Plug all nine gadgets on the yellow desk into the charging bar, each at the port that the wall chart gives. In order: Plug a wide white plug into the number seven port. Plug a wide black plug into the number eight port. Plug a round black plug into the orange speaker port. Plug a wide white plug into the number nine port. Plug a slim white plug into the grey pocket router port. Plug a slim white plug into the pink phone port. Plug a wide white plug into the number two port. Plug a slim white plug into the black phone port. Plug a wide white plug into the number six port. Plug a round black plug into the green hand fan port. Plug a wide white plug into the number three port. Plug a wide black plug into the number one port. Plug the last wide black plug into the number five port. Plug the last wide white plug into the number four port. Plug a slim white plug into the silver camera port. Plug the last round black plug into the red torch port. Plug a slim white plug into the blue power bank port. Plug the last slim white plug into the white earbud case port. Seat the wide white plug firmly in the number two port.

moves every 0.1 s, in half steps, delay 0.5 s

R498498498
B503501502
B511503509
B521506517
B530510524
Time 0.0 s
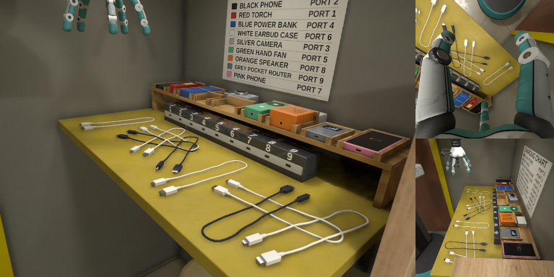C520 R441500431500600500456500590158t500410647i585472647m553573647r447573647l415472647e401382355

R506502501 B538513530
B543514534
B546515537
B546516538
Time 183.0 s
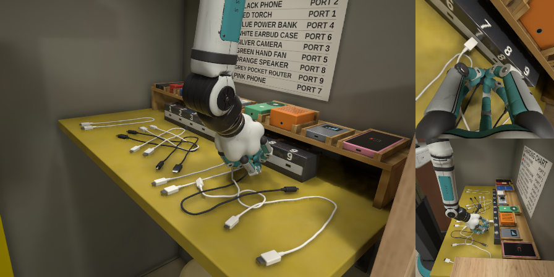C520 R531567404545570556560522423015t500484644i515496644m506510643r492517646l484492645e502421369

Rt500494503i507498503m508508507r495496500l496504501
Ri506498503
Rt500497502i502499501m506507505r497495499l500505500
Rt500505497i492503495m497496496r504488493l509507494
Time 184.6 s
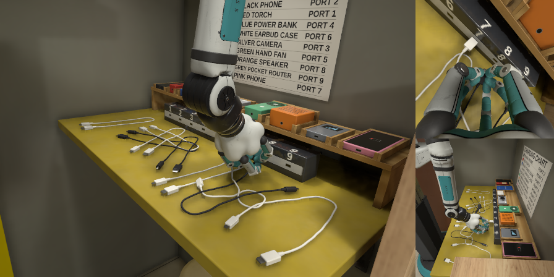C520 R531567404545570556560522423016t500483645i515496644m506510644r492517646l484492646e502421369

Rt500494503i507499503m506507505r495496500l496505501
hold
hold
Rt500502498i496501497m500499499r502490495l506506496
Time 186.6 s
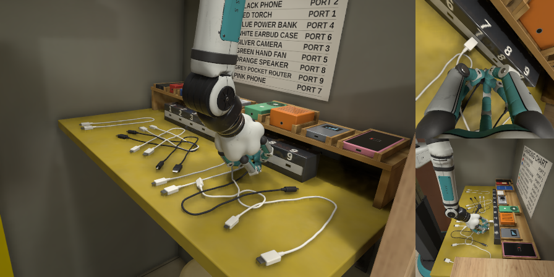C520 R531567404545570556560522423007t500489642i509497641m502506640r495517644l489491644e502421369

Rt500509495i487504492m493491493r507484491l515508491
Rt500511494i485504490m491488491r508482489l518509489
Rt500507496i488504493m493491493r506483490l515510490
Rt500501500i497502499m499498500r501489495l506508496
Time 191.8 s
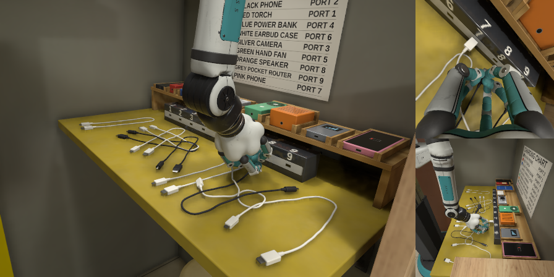C520 R531567404545570556560522423013t500485644i514496644m504508642r493517646l485492645e502421369

Rt500494503i507499504m505506505r496496500l496504501
Rm507508506
hold
Rt500503498i496501497m499499499r502490495l506506496
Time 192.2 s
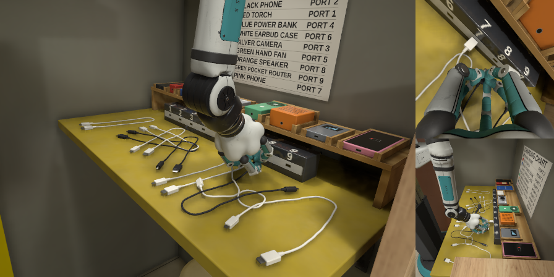C520 R531567404545570556560522423008t500489642i508497641m502506640r495517645l489491643e502421369

Rt500509495i487504492m493490493r508484490l514508491
Rt500511494i485504490m492488490r509482488l517509489
Ri489504493m494491493l514510491
Rt500501500i498501499m500499500r502488494l505507497
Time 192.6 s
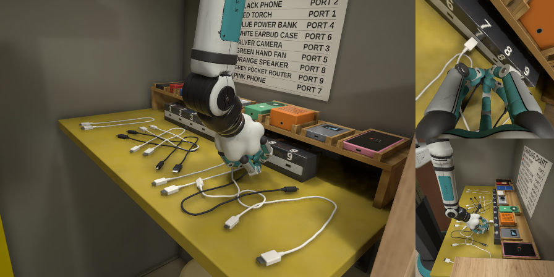C520 R531567404545570556560522423015t500484645i514496644m505510643r492517646l485492645e502421369

Rt500494503i507498504m509509508r495495500l496504502
Rr493496501l496504501
Rr494496500
Rt500503499i495501497m501500500r502491495l506506496
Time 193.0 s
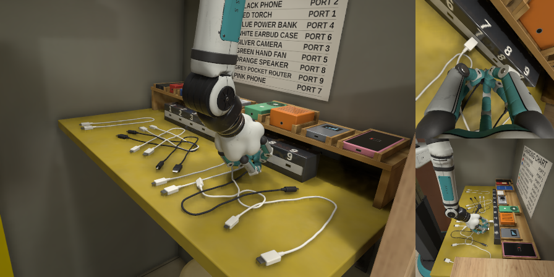C520 R531567404545570556560522423007t500489642i509497641m500505639r495517645l489492643e502421369

Rt500509495i487504492m494490493r507485490l515508491
Rt500511494i485505490m492488490r509483488l518509488
Ri489504493m493491492r506483490
Rt500501500i497502499m499498499r501489495l506508495
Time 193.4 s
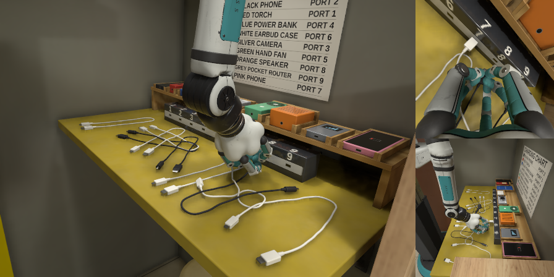C520 R531567404545570556560522423014t500484644i514496644m505509643r492517646l484492646e502421369

Rt500494503i506499504m505506505r495496500l497505501
Ri506498503m507508507l496504501
Rt500495502r496496500
Rt500502499i496501497m499499499r502490496l506506496
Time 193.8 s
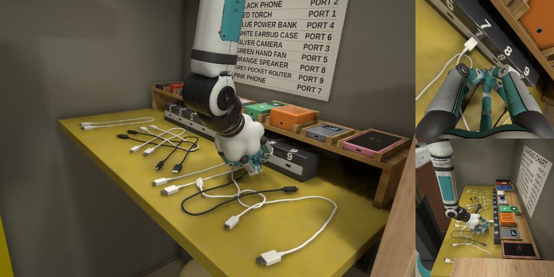C520 R531567404545570556560522423007t500489642i509497641m503506640r496516644l488491644e502421369

Rt500509495i487504492m493491493r507485491l515509491
Rt500511494i485505491m492488491r509483489l518509489
Ri489504493m494491493
Rt500501499i498502498m500499499r502488494l506507495
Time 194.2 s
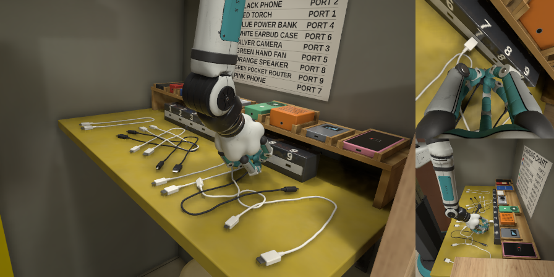C520 R531567404545570556560522423014t500484644i514496644m505509643r492517645l484492645e502421369

Rt500494503i506498504m508508507r495496500l496504501
Rm509510508
Rm508509507
Rt500502499i495501497m500500499r501490496l506506496
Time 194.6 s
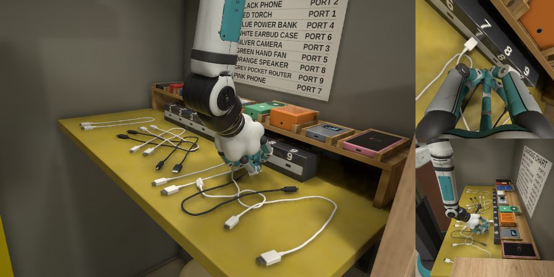C520 R531567404545570556560522423007t500489642i509497641m501505640r495517645l489491644e502421369

Rt500509495i487504492m494491493r507484491l515508491
Rt500511494i485505490m492488491r508482489l517509489
Rm494491493r507483489
Rt500501499i498502498m500499499r502488494l506508495
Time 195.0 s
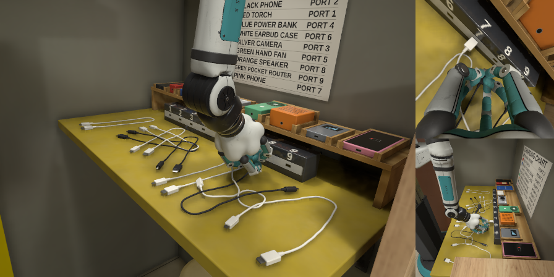C520 R531567404545570556560522423014t500484644i514496644m505509643r493517646l484492645e502421369

Rt500494503i506498503m507508506r495496499l497504501
Ri506498503m509510508r494496500l496504501
Rm508509508
Rt500502499i496501498m500500501r502490496l506506496
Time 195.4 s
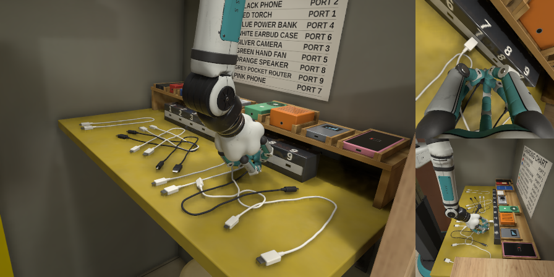C520 R531567404545570556560522423007t500489642i509497641m502505639r495516645l489491644e502421369

Rt500509495i487504493m494490493r507485491l515508491
Rt500511494i485505491m491488491r508483489l518509489
Rm493491492
Rt500501499i498502498m499498498r501489494l506508495
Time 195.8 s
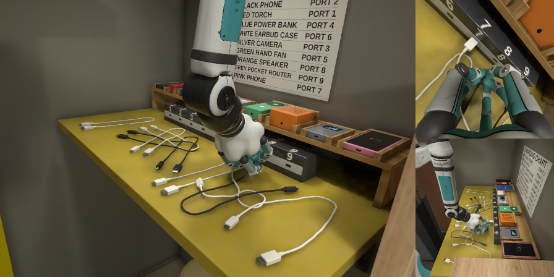C520 R531567404545570556560522423014t500484645i514496644m505509642r493517645l484492645e502421369

Rt500494503i507499503m505507505r496496500l497505501
Rm508509508r495496500l496504501
hold
Rt500503498i495501497m500499499r502490495l507506495
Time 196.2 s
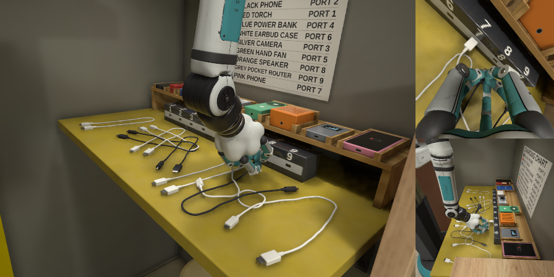C520 R531567404545570556560522423007t500489642i509497641m503506641r495516645l489491644e502421369

Rt500510495i486504492m493490492r508484490l515509490
Rt500511494i485504491m492488490r509482488l517509488
Rt500507496m494491493r507483489l514510490
Rt500499500i499501500m501500501r500489496l504506497
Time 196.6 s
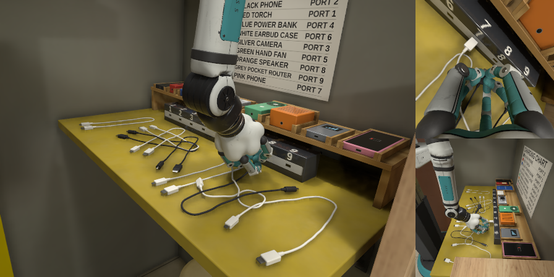C520 R531567404545570556560522423014t500484645i514496644m505509643r492517646l485492646e502421369

Rt500493503i507498504m509509508r494496500l496504502
Rt500494503
Rt500496502i503499502r495495500l499504500
Rt500505497i493502495m499498498r503489494l509506494
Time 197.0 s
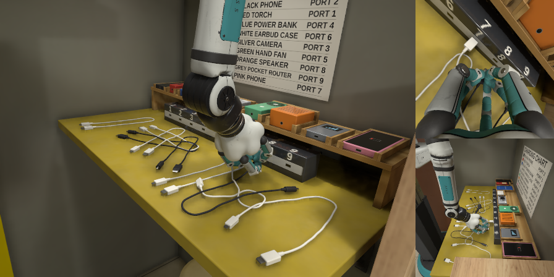C520 R531567404545570556560522423006t500489642i509497641m500504638r496517645l489492643e502421369

Rt500511494i485505490m492489491r508483489l517509489
Ri486504491r508482489l517509489
Rt500506497i491503494m495492494r506484490l513510491
Rt500499501i500501501m502501502r500490497l503506498
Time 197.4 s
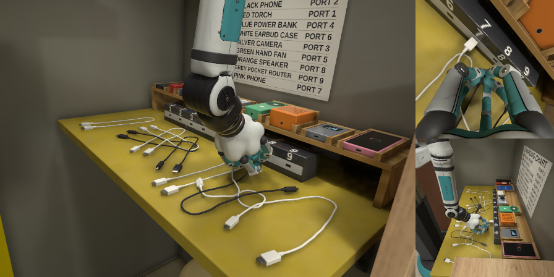C520 R531567404545570556560522423015t500484645i515496644m505509643r492517646l484492646e502421369

Rt500494503i507498504m509509508r494496500l496504501
Rt500494503
Ri504498502
Rt500502499i495501498m500500499r502491496l506506497
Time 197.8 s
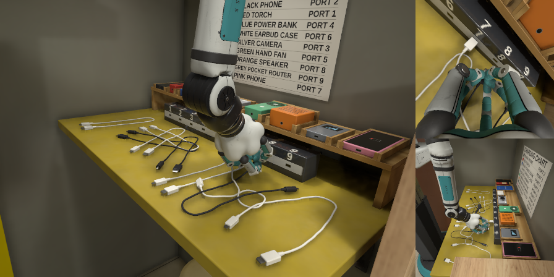C520 R531567404545570556560522423006t500489642i509497641m500505639r495517645l489491644e502421369

Rt500509495i487504493m494491493r507485491l514508491
Rt500511493i484505490m492488490r509482488l517509488
Rt500508495i488504492r507483489l515510489
Rt500501500i498501499m500499500r501489495l505507497
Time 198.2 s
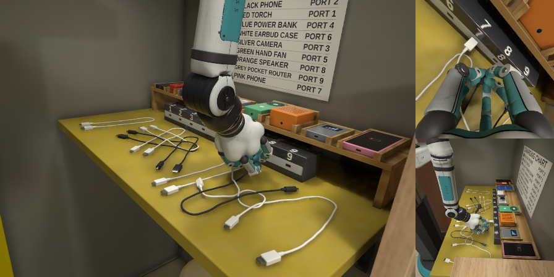C520 R531567404545570556560522423015t500484645i515496644m506510644r492517646l484492645e502421369

Rt500494503i507498503m507507506r495496499l496504501
Rt500494503r494496500l496504501
Ri504499502
Rt500503499i495502497m499499499r503490496l507506496
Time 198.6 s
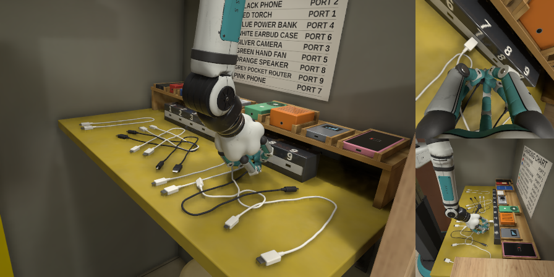C520 R531567404545570556560522423008t500489642i508497641m502506640r495517645l489491643e502421369

Rt500510495i486505492m493490493r508484491l516509491
Rt500511494i485505491m492488491r509482489l517509489
Rt500506496i491503494m495492494r505484491l513509491
Rt500498501i501501501m501501501r499491497l502506498
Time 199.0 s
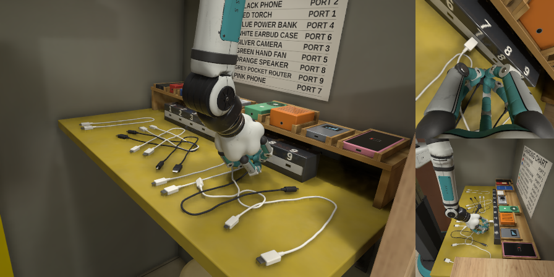C520 R531567404545570556560522423015t500484644i514495644m506510643r492517645l484492645e502421369

Rt500494503i507499503m505506504r495496499l496504501
Ri507499503r496496499
Rr497496499
Rt500503499i496501498m499498499r502491496l506506497
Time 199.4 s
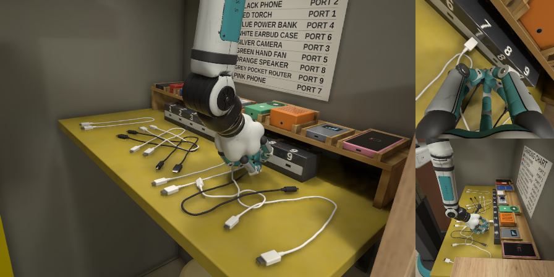C520 R531567404545570556560522423008t500489642i508497641m503506640r496517645l489491644e502421369

Rt500509495i488504492m493490493r507485491l514508491
Rt500511494i484505491m491488491r509482489l517509489
Ri488504493m493490493
Rt500502499i497502498m499498499r502488494l507508495
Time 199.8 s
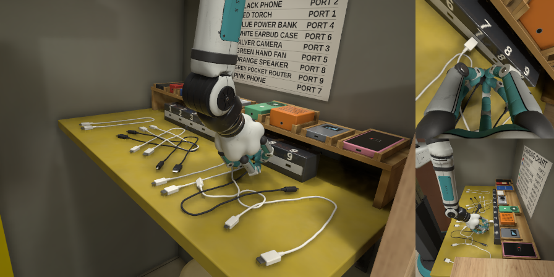C520 R531567404545570556560522423016t500484645i515496644m506511643r492517646l484492645e502421369

Rt500495502i506499503m506507505r496495499l497505500
Rt500494503i507498503m510510508r494496500l496504501
Ri505498503
Rt500501499i496501498m501501501r501491496l505505497
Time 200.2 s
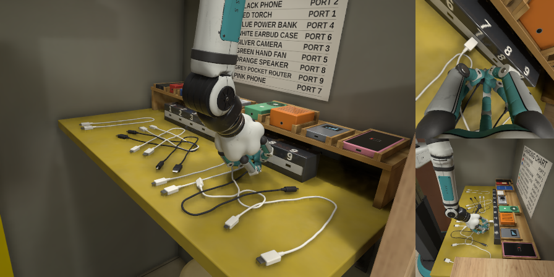C520 R531567404545570556560522423007t500489642i509496641m502506640r495517645l489491643e502421369

Rt500508495i488504493m494491494r506485491l514508492
Rt500511494i485505491m491488491r508482489l517509489
Rm493490492r507483490
Rt500502499i497502498m499497498r502488494l507508495
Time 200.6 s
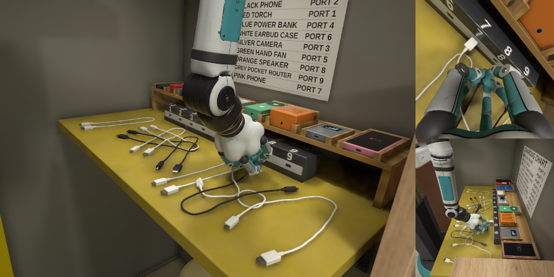C520 R531567404545570556560522423014t500484644i514496644m505509642r493517645l484492645e502421369

Rt500495503i506499503m505506504r497495499l498505500
Rt500494503i506498503m508509507r495496500l496504501
hold
Rt500501499i497501498m501501500r501491496l505506497
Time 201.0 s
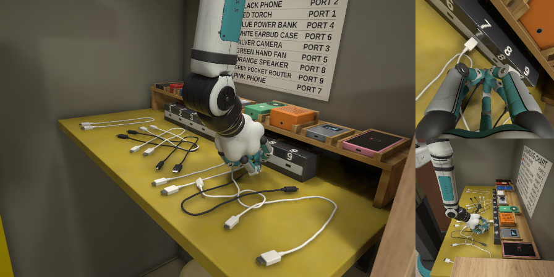C520 R531567404545570556560522423007t500489642i509497641m503506641r495516644l488491644e502421369

Rt500508496i488504493m494491494r507485491l513508492
Rt500511494i485505491m492488491r509482488l517510489
Rt500508496i488504493r507483489l515510490
Rt500502499i497502498m499498499r502487494l507508495
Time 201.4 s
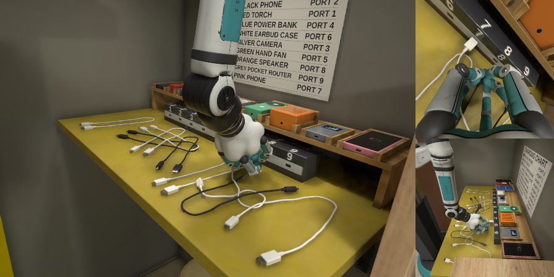C520 R531567404545570556560522423014t500485644i514496644m505509643r492517646l485492645e502421369

Rt500495503i506499503m506507505r496495499l497504501
Rt500494503i507498503m509510508r494496500l496504501
Ri505498503m509509507
Rt500501499i496501498m501501501r501491496l505506497
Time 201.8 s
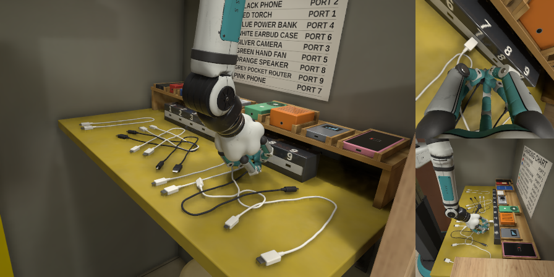C520 R531567404545570556560522423007t500489642i509497641m502506640r495517645l489491643e502421369

Rt500508495i488503493m494491494r507485491l514508491
Rt500511494i485505491m492488491r509482489l517509489
Ri488504493
Rt500502499i497502498m499498498r502488494l507508495
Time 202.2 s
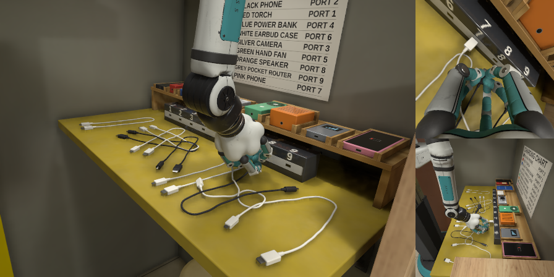C520 R531567404545570556560522423014t500485645i514496644m505509642r493517645l485492645e502421369

Rt500495503i506499503m505506505r496495499l497505501
Rt500494503i506498503m509509508r494496500l496504501
hold
Rt500501499i496501498m501501501r501491496l505505497
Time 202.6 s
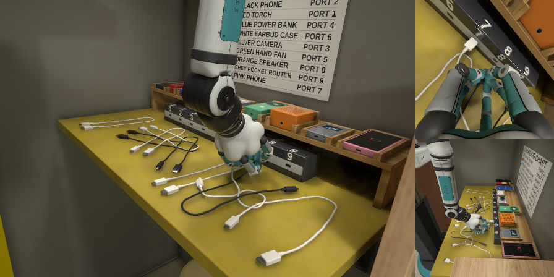C520 R531567404545570556560522423007t500489642i509497641m502506640r496517645l488491643e502421369

Rt500508495i488504493m494492493r506485491l514508491
Rt500511494i485505491m491488491r508482489l518509489
Rm493490493r507483490
Rt500500501i499501499m500499500r500490496l505507496
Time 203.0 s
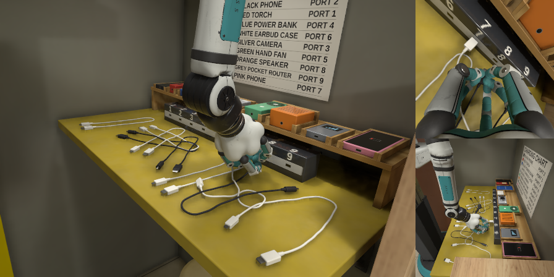C520 R531567404545570556560522423013t500485644i514496644m505509643r493517645l484492645e502421369

Rt500494503i507498503m506507505r496496500l496505501
hold
Rm507508506
Rt500501499i498501499m501501500r501492496l504505497
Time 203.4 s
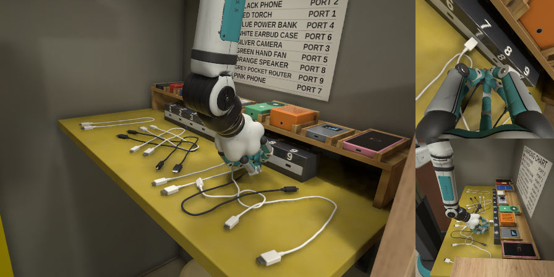C520 R531567404545570556560522423007t500489642i509497641m502506640r495516645l488491644e502421369

Rt500507496i489504494m495492494r506486491l512507492
Rt500511494i484505490m492488490r509482488l517509488
Ri487504492m493490492l516510489
Rt500502500i496502498m499498499r502488495l507508496
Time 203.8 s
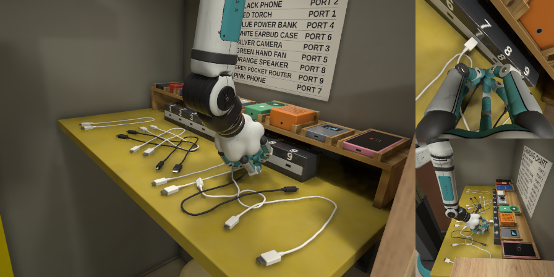C520 R531567404545570556560522423015t500484644i514496644m505510643r492517646l484492645e502421369

Rt500495503i505499503m506507506r496495500l497505501
Rt500494503i506498503m509510508r494496500l496504501
Rr494496500
Rt500499500i499500499m503503502r499493497l503504498
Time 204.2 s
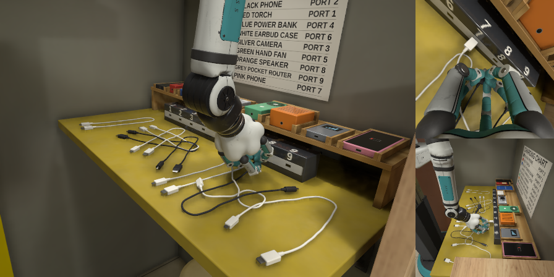C520 R531567404545570556560522423007t500489642i509497641m502506639r496517644l488491643e502421369

Rt500507496i490503494m496493495r505487492l512507493
Rt500511494i485505491m492487491r509482489l518509489
Ri487504492m492489492
Rt500504498i494503496m496495497r503486493l510509493
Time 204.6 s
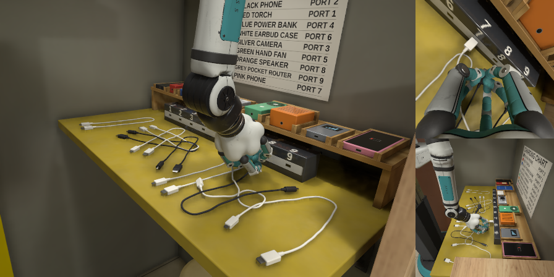C520 R531567404545570556560522423013t500485644i514496644m505509642r493517646l484492645e502421369

Rt500497502i503500502m502503503r498493498l500506499
Rt500494503i507499504m506508506r495496500l496504501
Rl497504501
Rt500497501i502499501m504505503r498495498l500504499
